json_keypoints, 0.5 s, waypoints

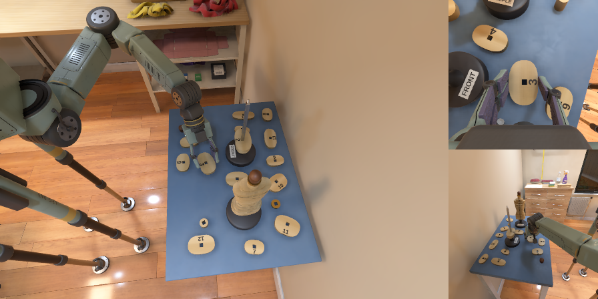R 593 -204 821, -4 -47 -88, -100 7 0, 56. Base. Camera 465 -552 1518, 26 44 -86, 87 -49 1
{"arm": {"points": [597.2, -147.2, 926.1, 630.8, -206.8, 820.5, 555.1, -201.6, 820.7]}, "base": [0.0, 0.0, 0.000]}

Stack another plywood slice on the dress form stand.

{"arm": {"points": [623.8, -150.5, 1123.5, 643.6, -214.7, 1018.1, 575.6, -197.6, 1018.2]}, "base": [-0.1, 0.1, 0.000]}
